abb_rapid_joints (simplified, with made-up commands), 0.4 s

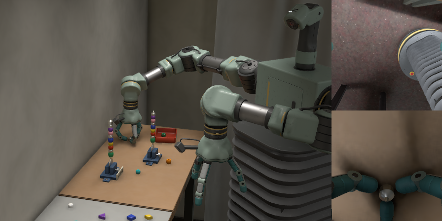R joints 63 89 -84 86 -112 81 -109, 333 -631 0, 0 0 -100, -13 -99 0, 26, tips 0 -21 133, 18 10 132, -18 10 132. L joints 103 36 -93 101 -116 113 -63, 495 170 202, 0 0 -100, 0 -100 0, 142, tips 0 82 147, 71 -41 147, -71 -41 147. Torso joints 328. Base. Camera 1225 1135 844, -49 -81 -34, -86 51 2
T_ROB_R: MoveAbsJ [62.8,89.3,-84.2,85.6,-111.8,80.8,-109.4], v10, fine, tool0;
T_ROB_R: g_MoveTo 26.0;
T_ROB_R: Set_thumb [0.0,-21.2,132.6];
T_ROB_R: Set_index [18.0,10.4,132.1];
T_ROB_R: Set_middle [-18.2,10.3,132.5];
T_ROB_L: MoveAbsJ [103.0,36.3,-92.8,100.7,-116.2,113.4,-62.9], v10, fine, tool0;
T_ROB_L: g_MoveTo 142.1;
T_ROB_L: Set_thumb [0.0,82.0,146.6];
T_ROB_L: Set_index [71.1,-41.0,146.5];
T_ROB_L: Set_middle [-71.1,-41.0,146.5];
Set_torso [327.8];
Set_base [0.0,0.0,0.0];

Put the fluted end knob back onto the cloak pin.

T_ROB_R: MoveAbsJ [62.7,89.4,-84.2,85.7,-111.7,80.9,-109.5], v10, fine, tool0;
T_ROB_R: g_MoveTo 16.3;
T_ROB_R: Set_thumb [0.0,-15.2,132.6];
T_ROB_R: Set_index [14.0,8.4,133.1];
T_ROB_R: Set_middle [-14.3,8.3,132.5];
Set_base [0.1,0.2,0.0];
